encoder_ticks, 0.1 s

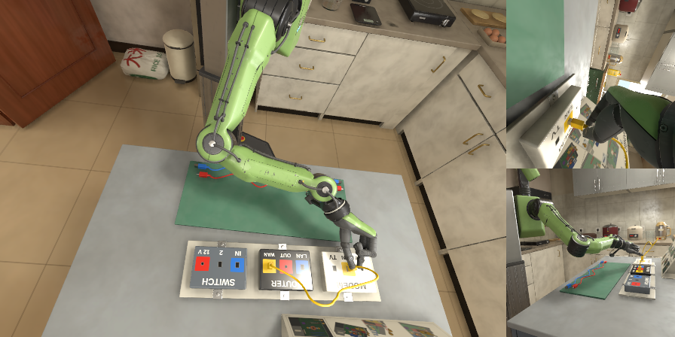R joints -5 55 100 -39 -13, 532 -535 938, 39 -81 -44, 90 43 0, 0, tips 15 36 125, 16 56 127, 6 44 74, -10 40 66. Torso joints 706. Base. Camera 252 -754 1538, -11 50 -86, 91 40 12
1987,2671,3191,1609,1895,0,15,36,125,16,56,127,6,44,74,-10,40,66,706,0,0,2048

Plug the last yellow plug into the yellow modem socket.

1986,2672,3190,1609,1895,0,15,42,125,16,54,126,6,44,73,-10,40,65,706,0,0,2048
